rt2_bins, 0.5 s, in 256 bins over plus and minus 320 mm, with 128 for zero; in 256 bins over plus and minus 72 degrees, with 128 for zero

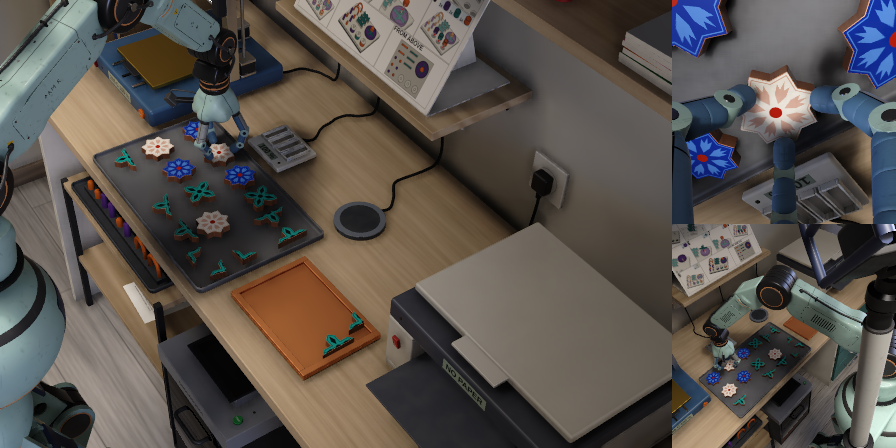R 534 224 31, 0 0 -100, 92 40 0, 44, tips 0 -31 147, 25 15 147, -26 15 146. Base. Camera -240 -1265 1372, 43 59 -68, 82 -57 3

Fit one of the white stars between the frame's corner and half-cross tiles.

0 128 128 138 128 128 128 202 128 128 128 128 128 128 128 128 128 128 128 128
